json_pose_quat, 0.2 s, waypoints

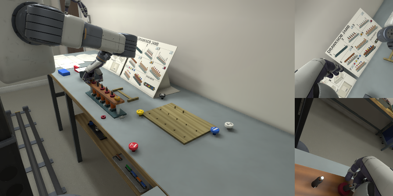R 427 133 77, 1 -1 -100, -85 53 -2, 20, tips 16 22 107, 17 71 108, 7 43 69, -10 41 60, -22 40 54. L 511 377 432, 0 0 -100, -77 64 0, 96, tips 15 12 123, 21 -106 124, 4 -106 125, -13 -107 122, -28 -104 102. Base. Camera -201 -862 509, 67 61 -42, 68 -74 -1
{"right": {"position": [0.427, 0.133, 0.077], "rotation": [0.002, -0.487, 0.873, -0.008], "gripper": 0.020, "thumb": [0.016, 0.022, 0.107], "index": [0.017, 0.071, 0.108], "middle": [0.007, 0.043, 0.069], "ring": [-0.010, 0.041, 0.060], "little": [-0.022, 0.040, 0.054]}, "left": {"position": [0.511, 0.377, 0.432], "rotation": [0.000, -0.423, 0.906, 0.001], "gripper": 0.096, "thumb": [0.015, 0.012, 0.123], "index": [0.021, -0.106, 0.124], "middle": [0.004, -0.106, 0.125], "ring": [-0.013, -0.107, 0.122], "little": [-0.028, -0.104, 0.102]}, "base": [0.000, 0.000, 0.000]}

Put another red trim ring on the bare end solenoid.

{"right": {"position": [0.426, 0.131, 0.100], "rotation": [0.002, -0.493, 0.870, -0.008], "thumb": [0.017, 0.022, 0.107], "middle": [0.007, 0.043, 0.073], "ring": [-0.010, 0.041, 0.065], "little": [-0.021, 0.039, 0.058]}}
